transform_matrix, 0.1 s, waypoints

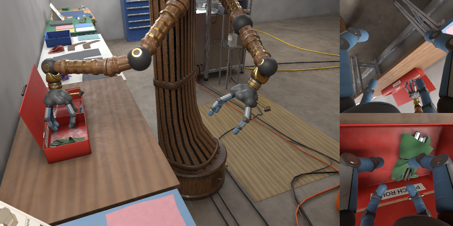R -319 -837 938, 17 -20 -96, 1 -98 21, 79, tips 0 -50 178, 48 0 178, 0 49 178, -48 0 178. L 406 -547 990, -44 -39 -81, 70 -72 -2, 160, tips 0 89 179, 90 0 179, 0 -90 179, -90 0 179. Base. Camera 643 -1505 1599, -41 76 -51, 89 46 -3
right matrix: 0.985 0.014 0.173 -0.319 0.049 -0.978 -0.201 -0.837 0.166 0.207 -0.964 0.938; gripper: 0.079; thumb: 0.000 -0.050 0.178; index: 0.048 0.000 0.178; middle: 0.000 0.049 0.178; ring: -0.048 0.000 0.178
left matrix: 0.571 0.695 -0.436 0.406 0.572 -0.719 -0.395 -0.547 -0.588 -0.024 -0.809 0.990; gripper: 0.160; thumb: 0.000 0.089 0.179; index: 0.090 0.000 0.179; middle: 0.000 -0.090 0.179; ring: -0.090 0.000 0.179
base: 0.000 0.000 0.000

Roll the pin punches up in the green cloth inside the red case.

right matrix: 0.982 -0.007 0.190 -0.316 0.049 -0.956 -0.290 -0.838 0.184 0.294 -0.938 0.934; gripper: 0.068; thumb: 0.000 -0.044 0.179; index: 0.043 0.000 0.179; middle: 0.000 0.044 0.179; ring: -0.043 0.000 0.179
left matrix: 0.574 0.693 -0.437 0.407 0.576 -0.721 -0.386 -0.547 -0.582 -0.030 -0.812 0.990; gripper: 0.159; thumb: 0.000 0.090 0.179; index: 0.090 0.000 0.178; middle: 0.000 -0.089 0.178; ring: -0.090 0.000 0.178
